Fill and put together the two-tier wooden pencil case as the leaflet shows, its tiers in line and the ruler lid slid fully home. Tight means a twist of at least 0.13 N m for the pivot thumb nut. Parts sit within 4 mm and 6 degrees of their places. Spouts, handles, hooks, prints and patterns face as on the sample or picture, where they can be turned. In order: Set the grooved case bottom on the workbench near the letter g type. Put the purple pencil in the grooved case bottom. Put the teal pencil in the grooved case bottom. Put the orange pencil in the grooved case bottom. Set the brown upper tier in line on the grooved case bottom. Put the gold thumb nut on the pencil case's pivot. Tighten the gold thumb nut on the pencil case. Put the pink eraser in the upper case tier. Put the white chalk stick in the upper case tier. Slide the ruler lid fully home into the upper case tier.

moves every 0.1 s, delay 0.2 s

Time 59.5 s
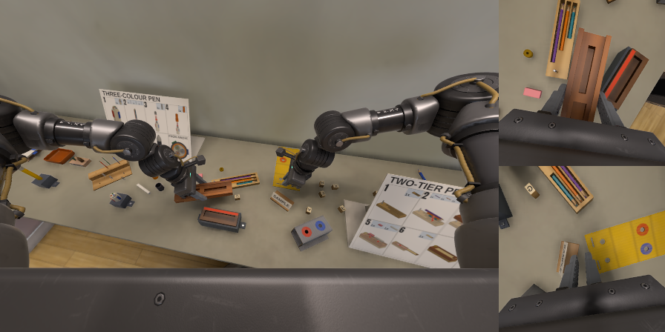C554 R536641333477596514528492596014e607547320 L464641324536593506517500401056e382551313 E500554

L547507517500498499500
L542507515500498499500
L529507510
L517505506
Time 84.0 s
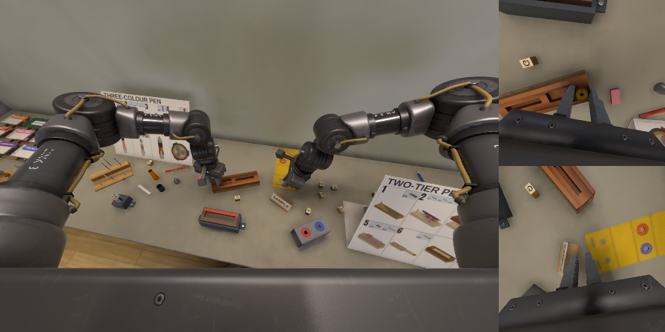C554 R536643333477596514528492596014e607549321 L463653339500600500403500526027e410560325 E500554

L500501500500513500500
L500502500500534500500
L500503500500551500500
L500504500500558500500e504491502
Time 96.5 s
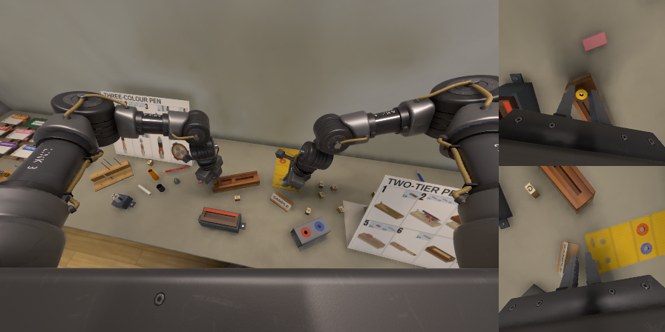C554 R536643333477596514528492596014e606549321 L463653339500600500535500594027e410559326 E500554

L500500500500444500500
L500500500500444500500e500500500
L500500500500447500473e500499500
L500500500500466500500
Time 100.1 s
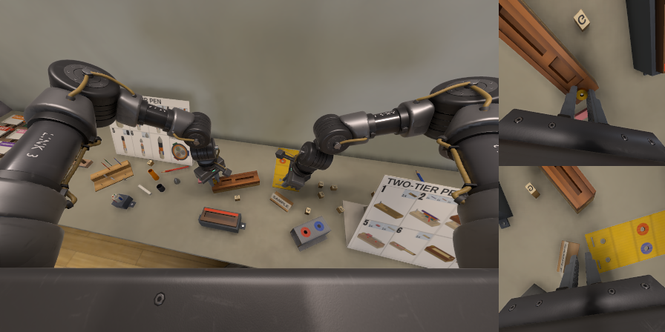C554 R536643333477596514528492596014e606549321 L463654340500600501428500431020e417546328 E500554

hold
L500505500499500500500
L500503500499499500510
L500503500500499500509
hold
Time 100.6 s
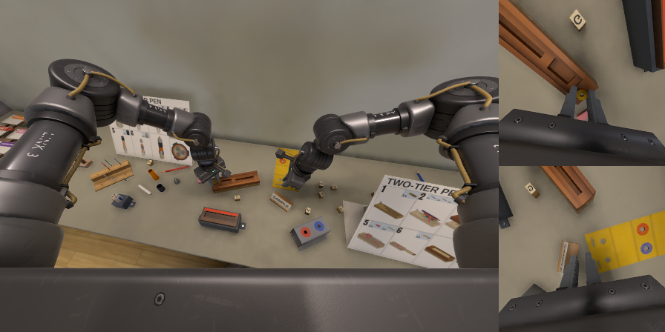C554 R536643333477596514528492596014e606549321 L463654340500600501427500431019e417546328 E500554

hold
hold
hold
hold
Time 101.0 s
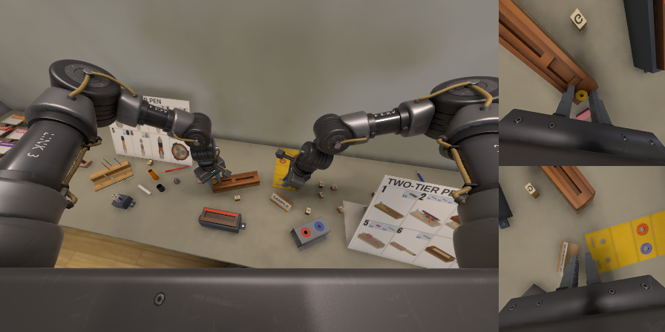C554 R536643333477596514528492596014e606549321 L463655339499600500428500431029e417546328 E500554

hold
L500494500500500499500
L499488500500499499529
L497483502500495498500
L494484503500491496500
L490489505500487493500
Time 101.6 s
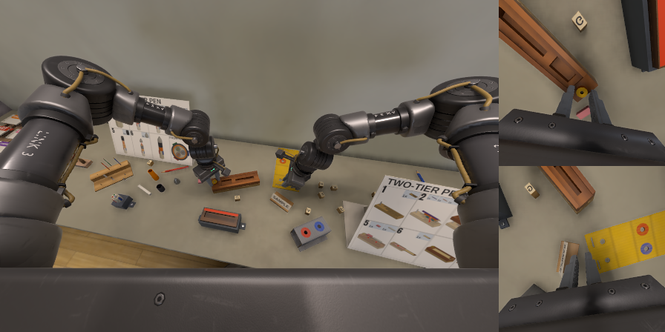C554 R536643333477596514528492596014e606549320 L463652339501600500429501430028e416544328 E500554

L488495506500484492500
L487499507499482491500
L487499507499482491500
L487499508499481491500
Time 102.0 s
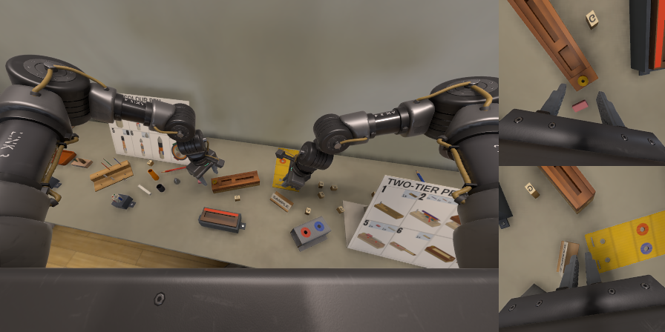C554 R536643333477596514528492596014e607549321 L458648342511599501447507415058e403543324 E500554

L487499507498482491500
L487499507497482490500
L487500507496482490500
L488500507496482491500
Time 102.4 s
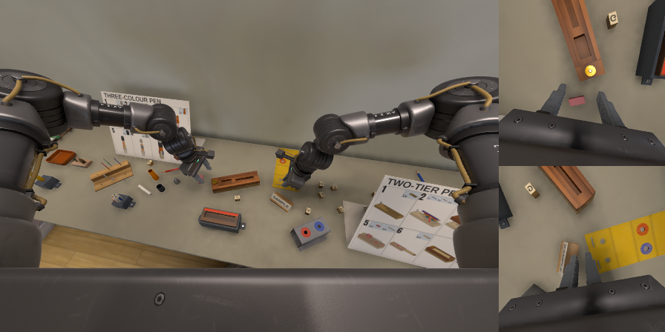C554 R536643333477596514528492596014e606549321 L454647345522597503469510405058e393546320 E500554

L488499507496482491500
L488500506495483491500
L488503506495485491500
L490509505496488493500
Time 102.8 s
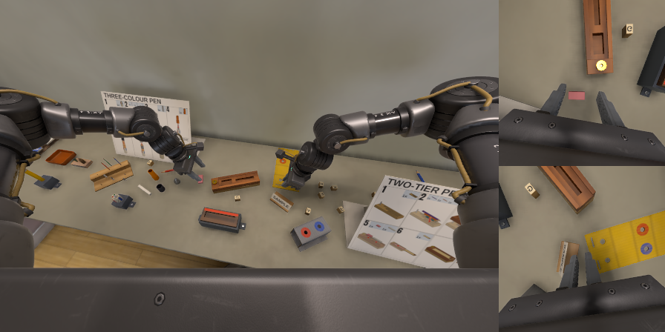C554 R536643333477596514528492596014e606549321 L448647347534594504496506400058e383550314 E500554

L493516504497491495500e495512496
L497518502499495497500
L499517501
L500510500
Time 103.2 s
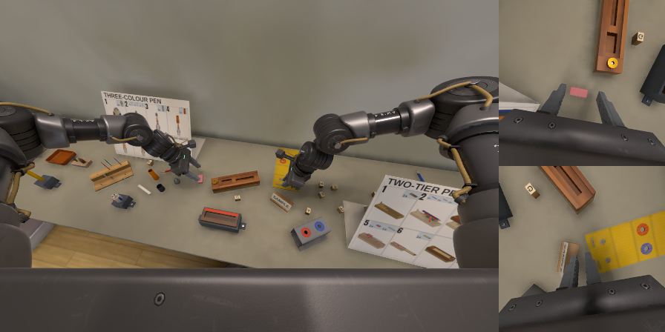C554 R536643333477596514528492596014e607549321 L445652350542591506513500401058e377555309 E500554

L501504499500500500500
hold
hold
hold
L500504501
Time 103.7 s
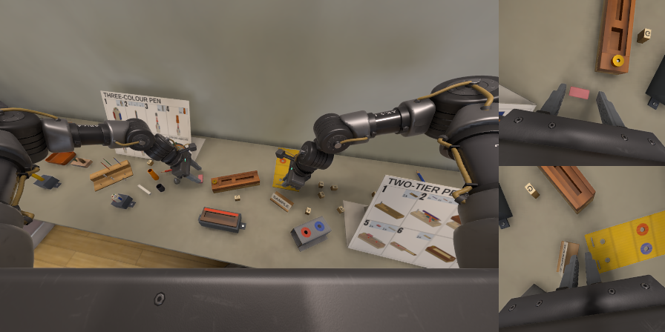C554 R536643333477596514528492596014e607549321 L445655350542590506513500401058e378557310 E500554

L500510501500501500500
L500515501
L500516501
L499513500
L499508500500500500497
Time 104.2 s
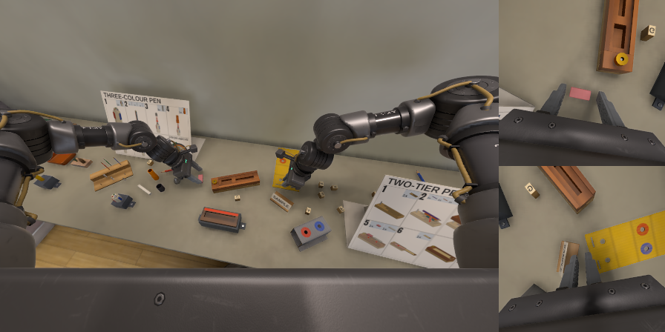C554 R536643333477596514528492596014e607549321 L445659350542590505512500401058e379560310 E500554

L500505500
hold
L500501500500500500497
hold
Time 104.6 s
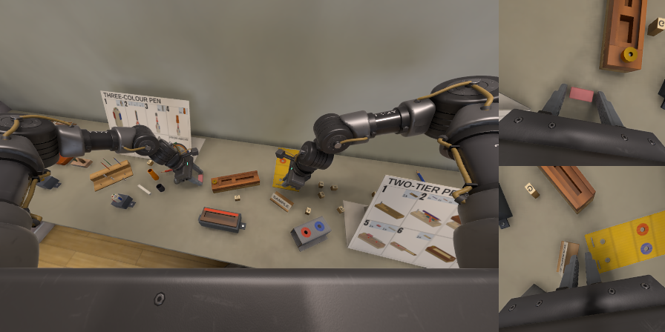C554 R536643333477596514528492596014e607549321 L445663350542590505512500401055e380562311 E500554

L500500499500500500497
hold
L500500500500500500497
hold
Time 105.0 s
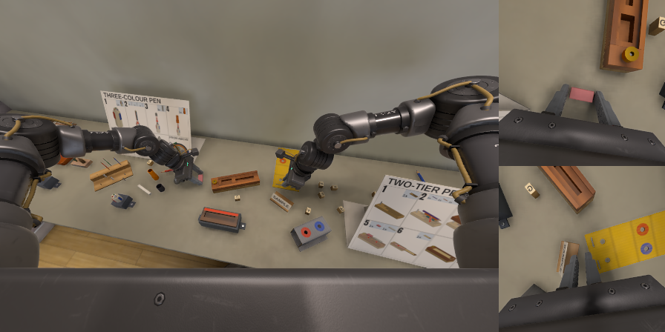C554 R536643333477596514528492596014e607549321 L445663350542590505512500401049e380562310 E500554

L500500500500500500497
hold
L500499500500500500497
hold
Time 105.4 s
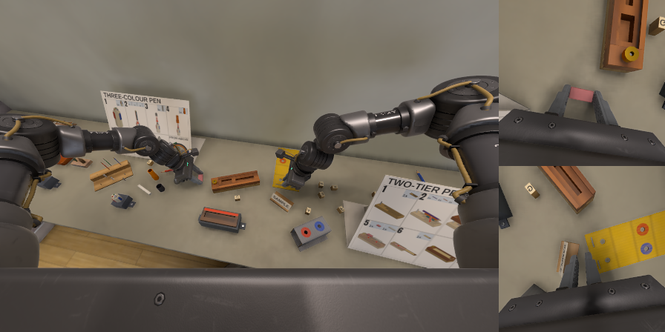C554 R536643333477596514528492596014e607549321 L445663350542590505512500401043e380562310 E500554

L500500500500500500497
hold
L500496500
L500489500500500500497
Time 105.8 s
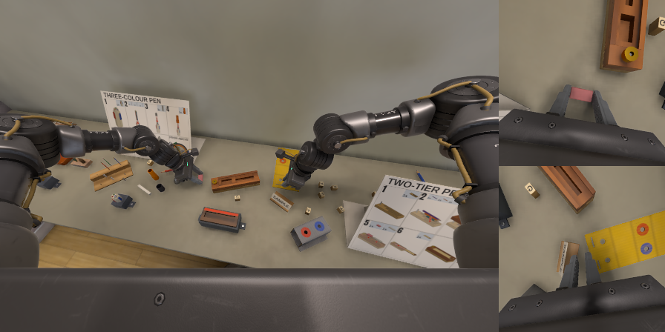C554 R536643333477596514528492596014e607549321 L445663350542590505512500401040e380562310 E500554

L500478500
L501467499500499501500
L503465499499497501500
L506470499498493502500
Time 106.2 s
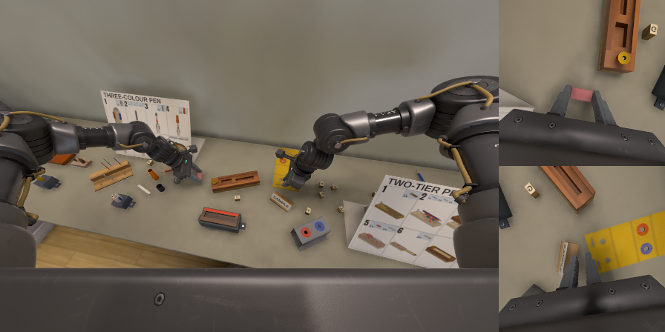C554 R536643333477596514528492596014e607549321 L445655350542591506513500401039e378557310 E500554

L508481498497488503500
L511491498497484504500
L513497497497481504500
L513499497497480504500
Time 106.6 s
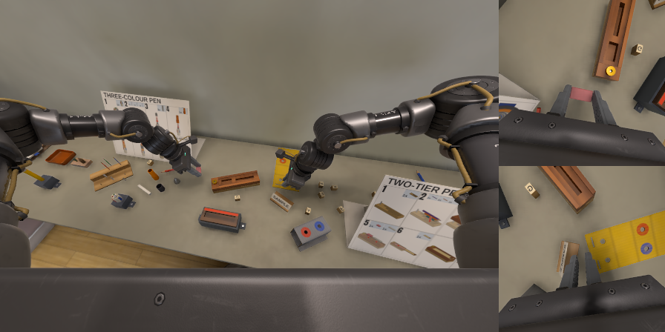C554 R536643333477596514528492596014e606549321 L447646350538592508525498403039e377552310 E500554

L513500497498480504500
L513500497499480504500
L514500497499480504500
L514499497499480503500
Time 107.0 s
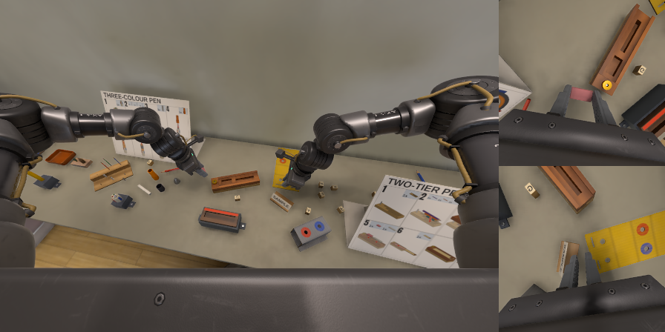C554 R536643333477596514528492596014e607549321 L453646348529595515554497416039e383553314 E500554

L513499496500479502500
L513500497500479502500e522499512
L513500497500479502500e524496514
L513499497501480502500e524498513
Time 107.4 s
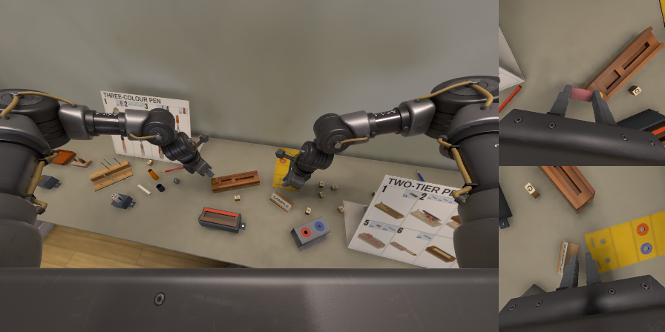C554 R536643333477596514528492596014e606549321 L458645347521595521574499433039e389553317 E500554

L513498497502480501500e525498511
L513499497502479501500e528499512
L513500496502479501500
L513500497503479501500
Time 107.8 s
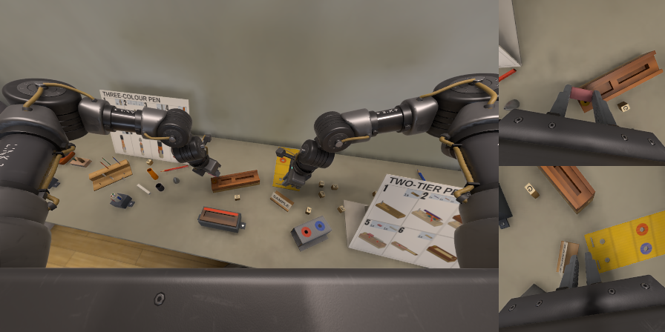C554 R536642333477596514528492596014e607548321 L464644346511595528592502460039e402551324 E500554

L513499497504480500500
L513500496504480499500
L513500496504480499500e539490509
L513499497505480499500e544485508
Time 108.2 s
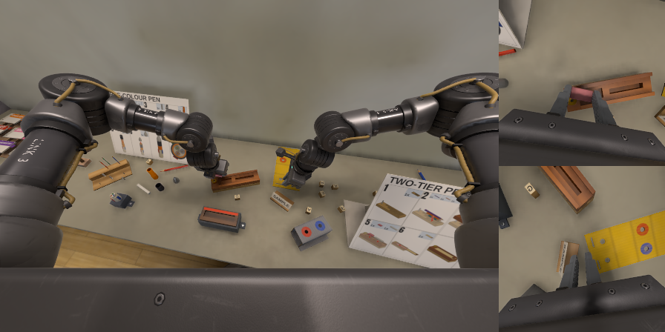C554 R536641333477596514528492596014e606547321 L469643344501594535599503488039e414551327 E500554

L512501498505481499500e544486506
L511505497504484499500e536496503
L507508498503488499500e526502502
L503509499502494500500
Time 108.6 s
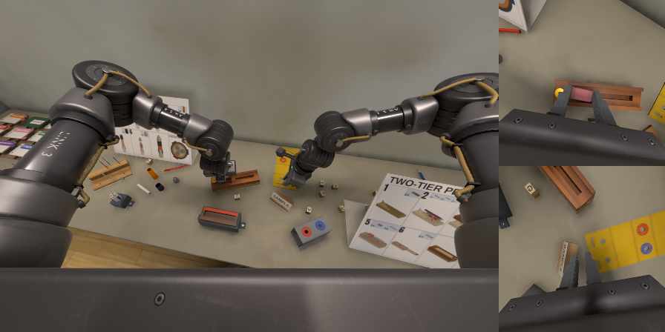C554 R536641333477596514528492596014e606547321 L474644344493591540599501515039e431546330 E500554

L501508500501497500500
hold
hold
hold
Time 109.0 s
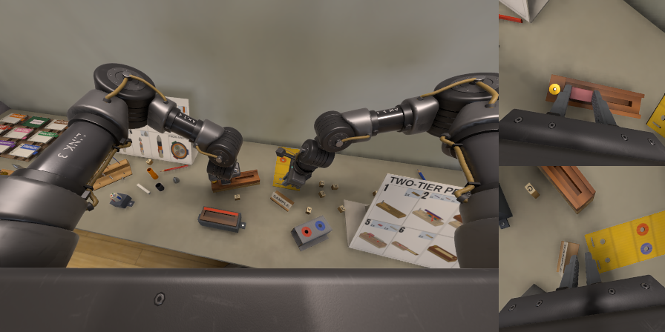C554 R536641333477596514528492596014e607547321 L476647343491591541598501521039e436548330 E500554

L500501499
L500504499
L500507499
L500510499
L500511500
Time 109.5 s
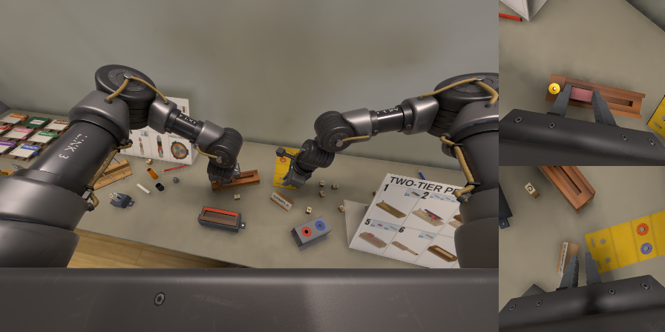C554 R536641333477596514528492596014e607547321 L476648343491591541598501521039e435549330 E500554

L500510500
L500507499
L500504500500501500506
L500502500
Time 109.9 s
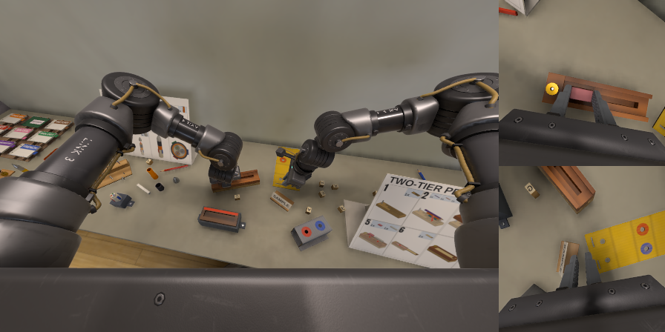C554 R536641333477596514528492596014e607547321 L475652343491591541598501521039e436553330 E500554

hold
hold
hold
hold
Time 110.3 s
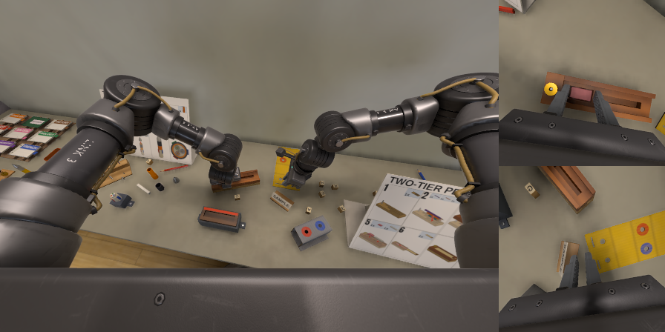C554 R536641333477596514528492596014e607547321 L476653343491591541598501520045e436554330 E500554

L500494500
L499488500500499500500
L493482499500498500500
L485479498500496500497
L470483497499492499500e477482500
L456490496499489499500e472479498
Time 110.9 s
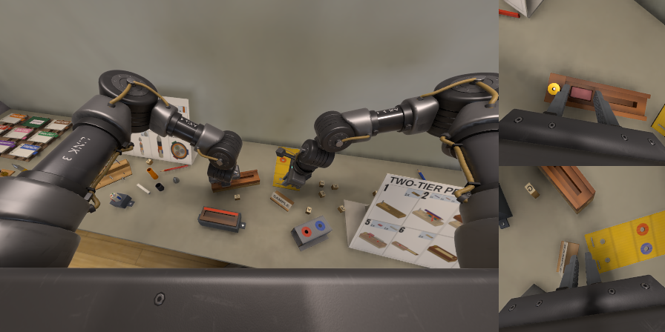C554 R536641333477596514528492596014e607547320 L474649343490591541598501521045e434550330 E500554

L446496495498487499497e465482496
L441499495498485499500e457488493
L440500494499484500497
L440500494499484500500
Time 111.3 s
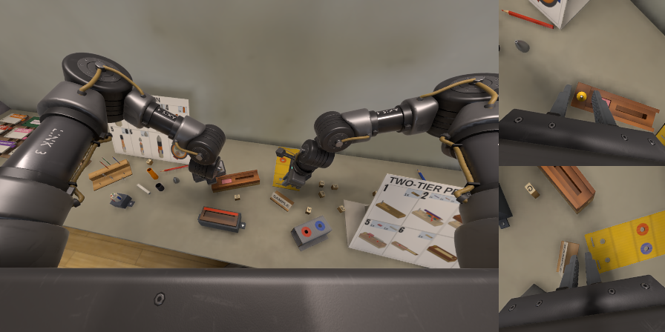C554 R536641333477596514528492596014e607548321 L459644341486591538594500535039e423543329 E500554

L440500494499485500497e446504483
L439500494500485500500
L440500494500485501497
L440500494500485501500
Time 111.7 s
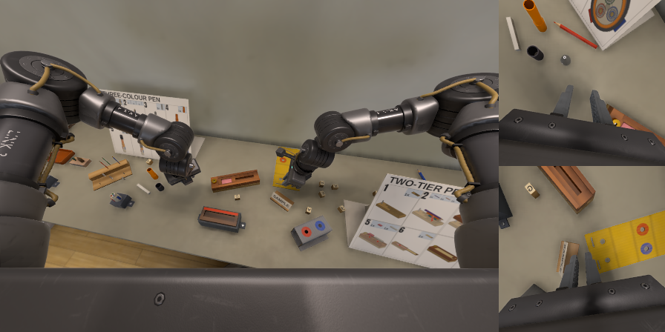C554 R536641333477596514528492596014e607547321 L430644339478592532582500557033e396542321 E500554

L441500494500484501497
L442500494501485501500e460497472
L444502495501486502500
L449505496502487502500
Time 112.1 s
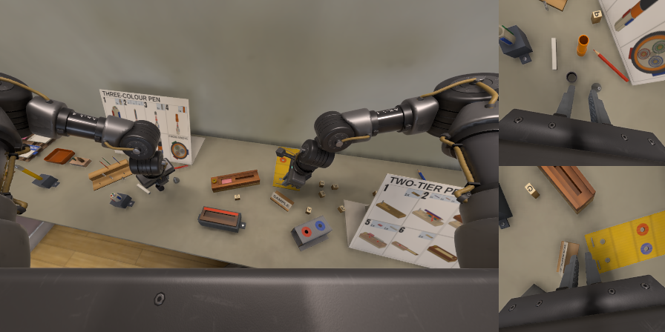C554 R536641333477596514528492596014e607547321 L409644336471592527569500572027e382542313 E500554

L462512496501490501500e476515480
L475517497501493501500e484520486
L488517499501497500497e491518492
L497513500e496514497
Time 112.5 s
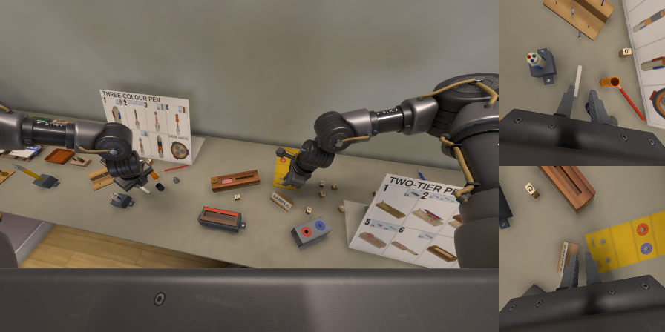C554 R536641333477596514528492596014e607548321 L387648334465591523554500584027e368546301 E500554

L500507500500500500500e498508499
Le499504499
hold
hold
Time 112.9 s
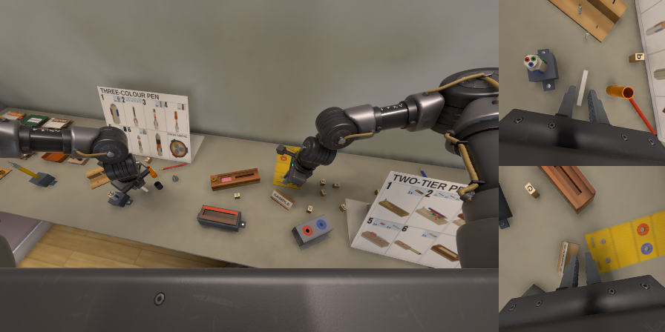C554 R536639333477596514528492596014e607545320 L385650334464591523553500585024e367548300 E500554

hold
hold
hold
hold
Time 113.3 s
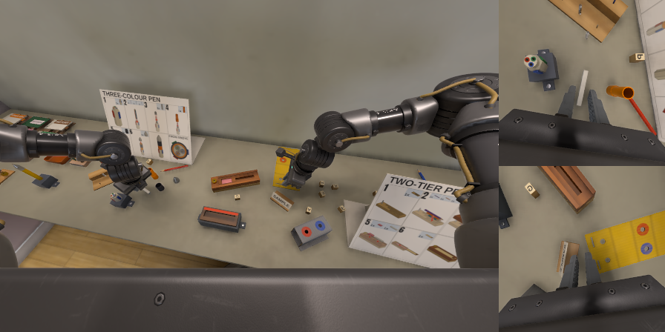C554 R536641333477596514528492596014e607547321 L385652334464591523553500585024e367550300 E500554

L501505500
L501512501
L501516502
L501516501e501517499
L501513500e499516497
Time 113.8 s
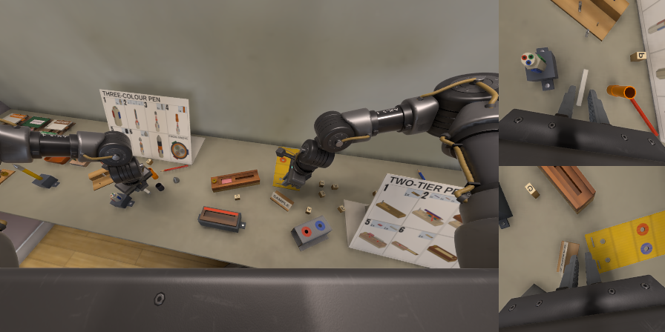C554 R536641333477596514528492596014e607547321 L385655334464591523553500585024e367552301 E500554

L500510499500500500497
L500505500
L500502500
L500501500500500500497
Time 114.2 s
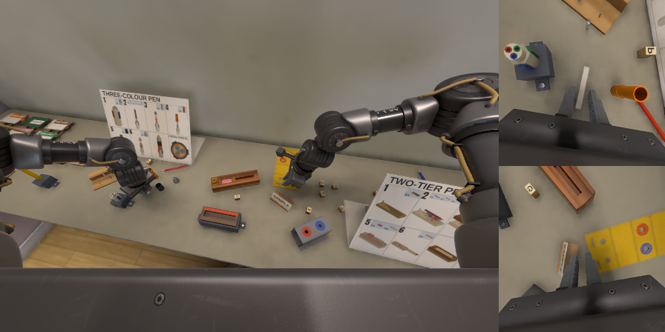C554 R536641333477596514528492596014e607547321 L386661335464591522553500585021e368558300 E500554

hold
L500500499500500500497
hold
L500499500500500500497
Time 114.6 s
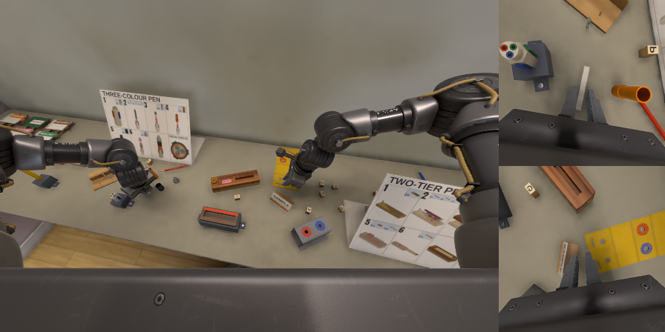C554 R536641333477596514528492596014e607547321 L386661335464591522553500585018e367558300 E500554

hold
L500500500500500500497
hold
hold
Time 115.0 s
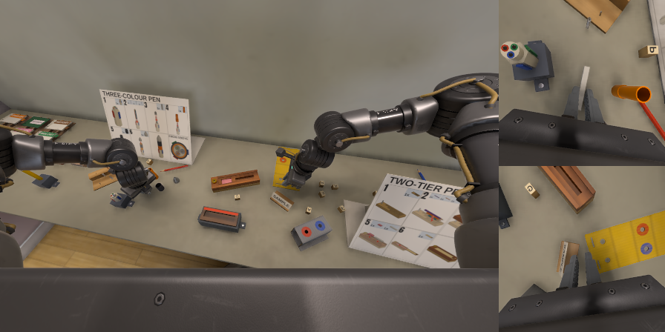C554 R536641333477596514528492596014e607547321 L386661335464591523553500585012e367558300 E500554

R508491502502502501540 L500493500
R517482504504506503540 L500485500
R528471505506509505540 L502472500
R536465505507511506540 L504464500499501501500
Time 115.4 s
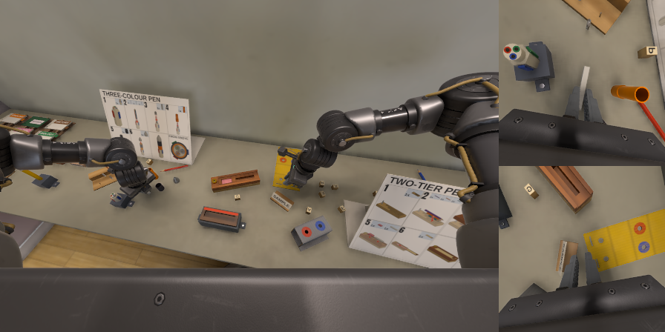C554 R538639333477596517530491595019e608547320 L386659334464591522553500585010e368557300 E500554

R540460506507512506540 L509466501498505500500
R541460506507513506533 L516475501496509500500
R542460505507513506500e543483455 L523487502494514499500
R543461503506513506500e542485450 L528495503492517499500
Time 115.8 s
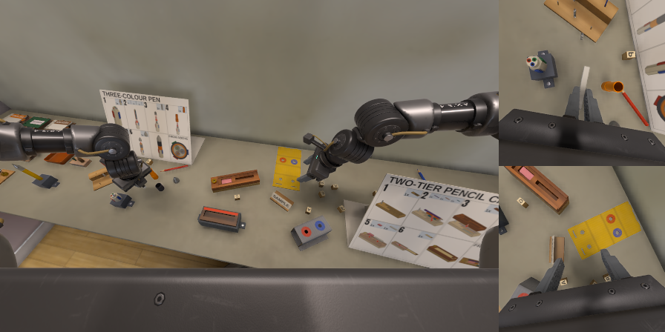C554 R552624336473591530546485588077e625540308 L388646335466591522557501582010e366550299 E500554

R544463500505512506500 L531499504492519499500
R546465497504512506500 L533499504493519499500e517496516
R547467494503513506500 L533499503493519498500e515497514
R547469491502513506500 L532499503494519498500e515497513
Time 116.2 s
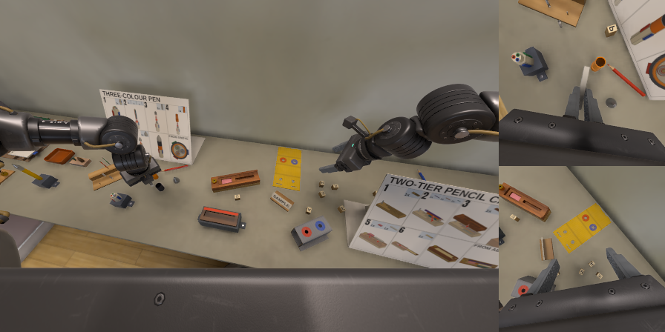C554 R570608336471586542562483576088e644535287 L400644336472594520575508565010e370548304 E500554

R548472487501512506500 L531500503494520498500
R548475484500511505500 L531500503494520498500
R550479480499511505500 L532500503495520497500
R550482478499512506500 L532500503495520497500
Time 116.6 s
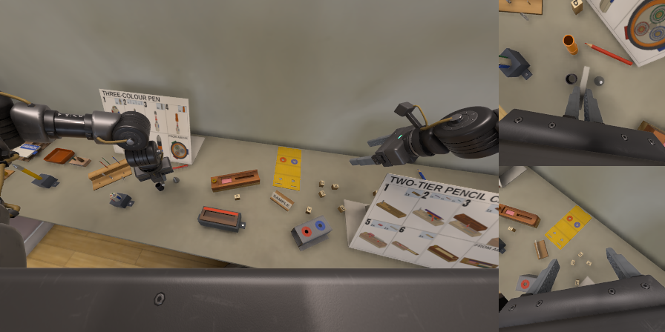C554 R590595332472582550576487564088e656537263 L413643338480596519590511541010e377546309 E500554

R551485476498512505500 L532500503496520498500
R551487474497512504500 L533500503496520498500
R551491473495512502500 L532500503497520498500
R550493473495512500500e499511470 L531500504497519497500e515498509
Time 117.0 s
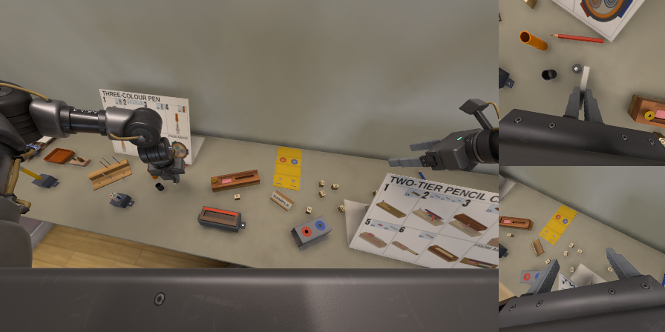C554 R611588323474581553586495551088e660547240 L426643339488598517599510513010e383546314 E500554

R545496476495511499500e498500471 L528500503498517497500
R539498478496510499500 L523499502498515498500
R537499479496510498500 L521499502498514498500
R541500477496511498500 L525500503499516497500
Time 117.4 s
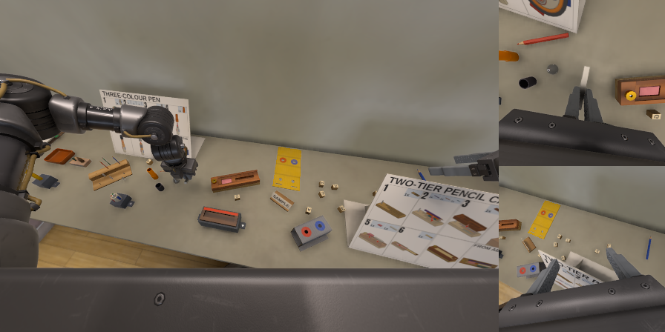C554 R632586311482584551594499535088e660552223 L440644340496599515598507484010e390547318 E500554

R547501473495512498500e493480467 L529500503499519497500
R551502470496514498500e491476462 L532500503499520497500
R551502468496514499500e489472463 L532499503499520497500
R550502468497513500500e487471467 L532499503500520496500
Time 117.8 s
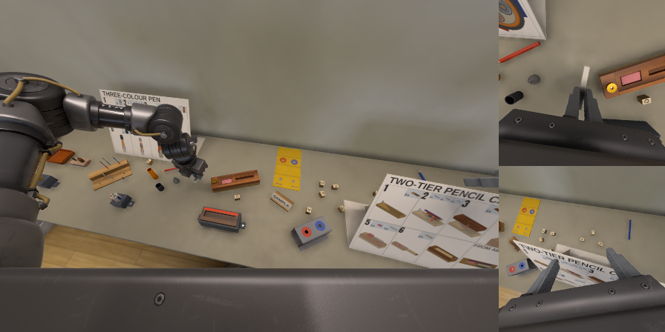C554 R651586300492587548598498518088e657545210 L451644341503599513591503459010e396547321 E500554

R550502468497513501500e486467472 L532499503500521496500
R549503468497513501500e486464480 L532500503501521496500
R550504468496513502500e489468488 L531500503501520497500
R550507467495513503500 L532500504502520496500
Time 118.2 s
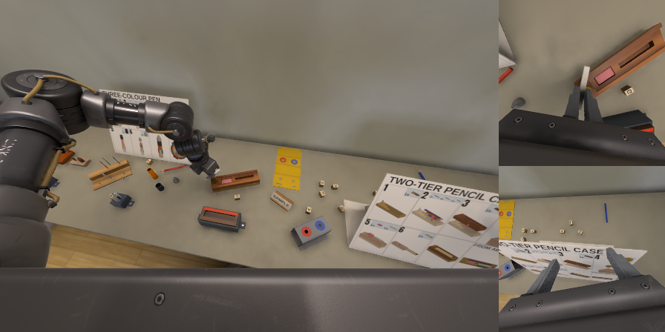C554 R671587287500589545600500500088e652531198 L464644343512599511576498434010e403548324 E500554

R549511467494513503500 L533500503502520496500
R547516469493513503500 L532500503502520496500
R545521471492513503500 L532499504503520496500
R543528474491513503500 L531499504503520496500
